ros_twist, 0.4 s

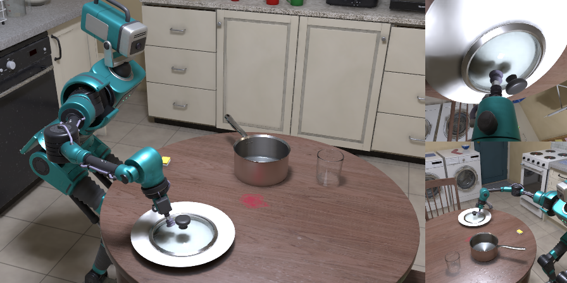R 529 -529 37, 35 -2 -94, 74 62 26, 40. Camera 984 -1515 858, -29 83 -47, 95 33 0

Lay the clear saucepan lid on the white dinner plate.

twist: {linear: {x: -0.056, y: 0.049, z: 0.103}, angular: {x: -0.01, y: 0.05, z: 0.00}}
gripper: {position: 0.040}
